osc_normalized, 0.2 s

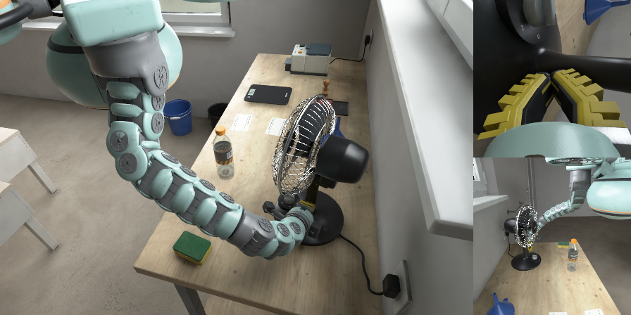R 453 316 70, -44 75 -50, -25 43 87, 0. Camera 804 -48 731, -67 31 -67, 47 88 -7

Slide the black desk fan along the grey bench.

[-0.068, 0.093, 0.000, -0.003, -0.005, 0.026, 1.00]
